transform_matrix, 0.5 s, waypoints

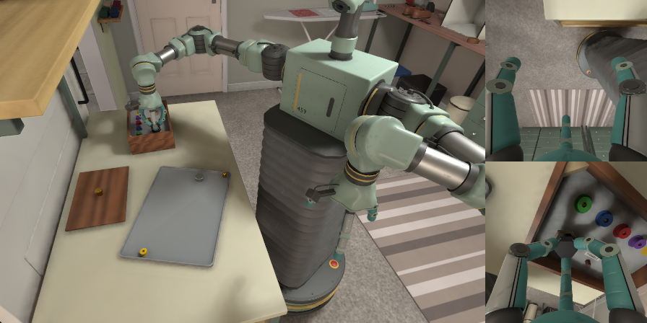R 369 -557 93, 0 0 -100, -44 -90 0, 28, tips 0 -22 146, 19 11 146, -19 11 146. L 363 268 240, 0 0 -100, 0 -100 0, 142, tips 0 82 147, 71 -41 147, -71 -41 147. Base. Camera 802 389 764, -53 -53 -66, -72 69 3
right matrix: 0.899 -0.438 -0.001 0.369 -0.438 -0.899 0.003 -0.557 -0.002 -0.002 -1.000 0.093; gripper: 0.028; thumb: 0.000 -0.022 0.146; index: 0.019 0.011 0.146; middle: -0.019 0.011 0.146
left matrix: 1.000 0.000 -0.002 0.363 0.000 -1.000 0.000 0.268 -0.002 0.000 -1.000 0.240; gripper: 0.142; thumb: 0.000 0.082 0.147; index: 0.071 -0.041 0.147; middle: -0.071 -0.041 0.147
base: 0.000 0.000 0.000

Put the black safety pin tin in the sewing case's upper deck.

right matrix: 0.899 -0.438 -0.003 0.369 -0.438 -0.899 0.001 -0.555 -0.004 0.000 -1.000 0.092; gripper: 0.013; thumb: 0.000 -0.013 0.142; index: 0.007 0.004 0.140; middle: -0.006 0.003 0.140
left matrix: 1.000 0.000 -0.001 0.363 0.000 -1.000 -0.001 0.268 -0.001 0.001 -1.000 0.241
base: 0.000 0.000 0.001
